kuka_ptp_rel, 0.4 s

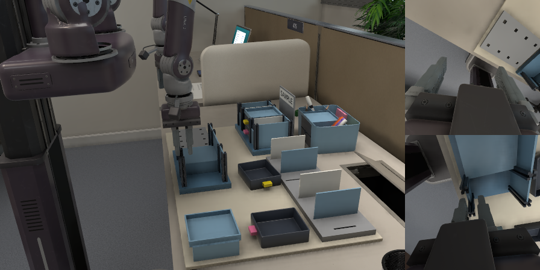R joints -28 28 62 101 0 -11 -59, 252 -85 122, 0 0 -100, 100 -4 0, 22. L joints 40 28 42 117 -1 -6 -19, 242 340 176, -1 -1 -100, 34 -94 1, 94. Torso joints 837. Base. Camera 194 -982 534, 11 92 -39, 99 -14 -5

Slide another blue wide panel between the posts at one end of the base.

R: PTP_REL {A1 5.99, A2 0.60, A3 -6.23, A4 -3.72, A5 1.96, A6 9.09, A7 7.60}
L: PTP_REL {A1 0.05, A2 0.54, A3 0.23, A4 -0.42, A5 -0.04, A6 -0.36, A7 -0.01}
SET_torso({t1 2.9})
